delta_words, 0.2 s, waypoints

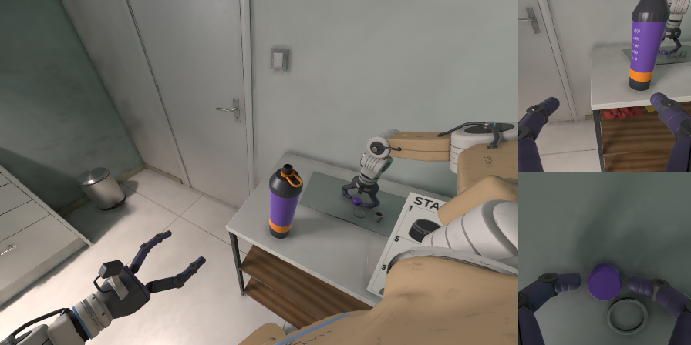R 413 561 490, 12 99 12, 70 -1 -71, 46, tips 0 -32 130, 0 31 130. L -184 397 204, 53 24 81, 84 0 -55, 103, tips 0 60 146, 0 -60 147. Base. Head -33 39. Camera 573, 0 63 78, 100 0 0

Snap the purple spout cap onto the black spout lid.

R right 0 close 21t500511499i500488500 L right 0 open 1t500500500i500500500 B500500500
